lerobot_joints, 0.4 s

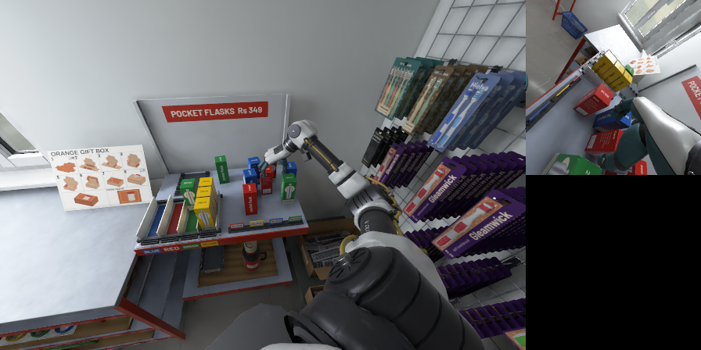R joints 21 60 93 85 -83 -54, 470 -466 195, 14 -10 -99, 55 83 -1, 70, tips 15 4 124, 24 89 125, 6 89 125, -10 40 66, -21 39 60. Torso joints 422. Base. Head -40 40. Camera 58 -61 674, 58 -49 -65, -64 -77 0
{"j1.pos": 21.5, "j2.pos": 60.2, "j3.pos": 92.9, "j4.pos": 84.9, "j5.pos": -83.0, "j6.pos": -53.9, "grip.pos": 73, "thumb_x.pos": 14.6, "thumb_y.pos": 3.9, "thumb_z.pos": 124.1, "index_x.pos": 23.9, "index_y.pos": 89.1, "index_z.pos": 125.3, "middle_x.pos": 6.4, "middle_y.pos": 88.9, "middle_z.pos": 125.3, "ring_x.pos": -9.6, "ring_y.pos": 40.1, "ring_z.pos": 66.1, "little_x.pos": -21.0, "little_y.pos": 39.3, "little_z.pos": 59.6, "t1.pos": 422.3, "forward.pos": 0.0, "left.pos": 0.0, "turn_left.pos": 0.0, "pan.pos": -40.0, "tilt.pos": 40.2}

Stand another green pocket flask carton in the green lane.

{"j1.pos": 14.5, "j2.pos": 69.6, "j3.pos": 84.4, "j4.pos": 96.4, "j5.pos": -76.7, "j6.pos": -65.1, "grip.pos": 73, "thumb_x.pos": 14.7, "thumb_y.pos": 3.6, "thumb_z.pos": 124.1, "index_x.pos": 23.9, "index_y.pos": 89.0, "index_z.pos": 125.3, "middle_x.pos": 6.4, "middle_y.pos": 89.1, "middle_z.pos": 125.3, "ring_x.pos": -9.7, "ring_y.pos": 40.2, "ring_z.pos": 65.5, "little_x.pos": -21.0, "little_y.pos": 39.5, "little_z.pos": 59.3, "t1.pos": 422.3, "forward.pos": 0.0, "left.pos": 0.0, "turn_left.pos": 0.0, "pan.pos": -39.8, "tilt.pos": 40.1}
